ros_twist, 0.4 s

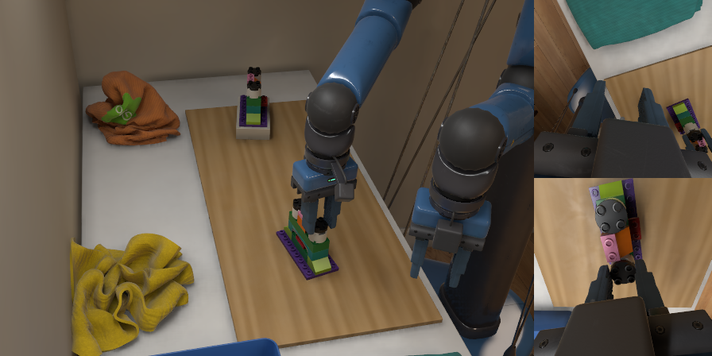R 405 216 110, 0 0 -100, -98 -20 0, 31. L 301 423 181, 0 0 -100, 87 -50 0, 43. Base. Camera 693 989 825, -19 -77 -61, -98 22 4

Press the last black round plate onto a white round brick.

right_twist: {linear: {x: -0.001, y: -0.002, z: -0.024}, angular: {x: 0.00, y: 0.00, z: 0.00}}
right_gripper: {position: 0.000}
left_twist: {linear: {x: 0.000, y: 0.000, z: 0.000}, angular: {x: 0.00, y: 0.00, z: 0.00}}
left_gripper: {position: 0.043}
cmd_vel: {linear: {x: 0.000, y: 0.000}, angular: {z: 0.000}}
